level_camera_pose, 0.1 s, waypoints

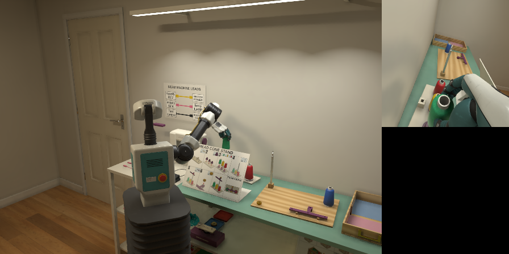R 240 635 2051, 32 93 18, 63 -6 -78, 39, tips 15 19 124, 24 73 125, 6 73 125, -10 43 56, -22 42 51. Base. Camera 912, 0 26 97, 100 2 0
R560659763532593518563494422039t500500500i500500500m500500500r500500500l500500500 B500500500

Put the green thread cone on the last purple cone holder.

R560659763532593519563494422025t502522495i499489498m500489497l501500501 B500500539
